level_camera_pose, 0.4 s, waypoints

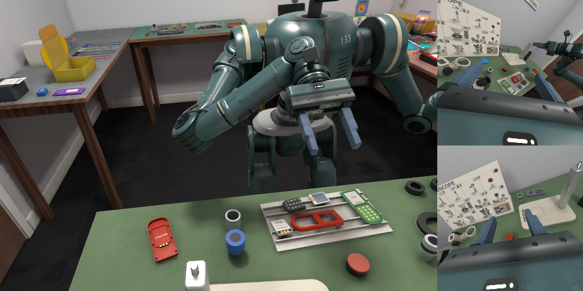R 182 275 380, 9 45 -89, -99 9 -5, 60. L 554 275 563, -65 19 -74, -76 -25 60, 110. Base. Camera 567, -3 58 82, 100 5 0
R546569345509545411401509495060 L639569391435519426424475560110 B500500500

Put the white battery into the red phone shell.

R542584355476556421408513537060
